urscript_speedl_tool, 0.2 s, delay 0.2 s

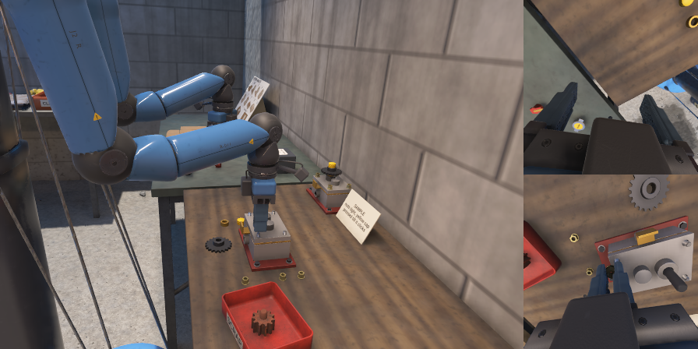R 14 408 739, 0 100 -1, -12 1 99, 12. L -113 347 1131, 0 100 0, -53 0 -85, 94. Base. Camera 517, 2 36 93, 100 -4 0

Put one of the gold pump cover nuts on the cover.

speedl(in_tool([0.000, 0.003, 0.005, 0.00, 0.00, 0.00]), a=5) # right
rq_move(254) # right
speedl(in_tool([0.000, 0.000, 0.000, 0.00, 0.00, 0.00]), a=5) # left
rq_move(0) # left
set_base([0.000, 0.000, 0.00])
